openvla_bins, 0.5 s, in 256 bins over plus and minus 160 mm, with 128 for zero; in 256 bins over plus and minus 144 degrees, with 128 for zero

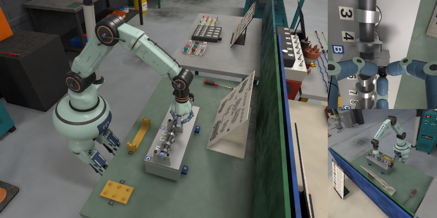R 81 70 1081, 2 75 66, 72 44 -53, 15, tips 0 -16 132, 14 8 133, -13 8 132. Base. Camera 945, -2 -75 -66

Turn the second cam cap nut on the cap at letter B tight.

128 128 128 127 85 90 27 128 128 128 128 128 128 128 128 128 128 128 128
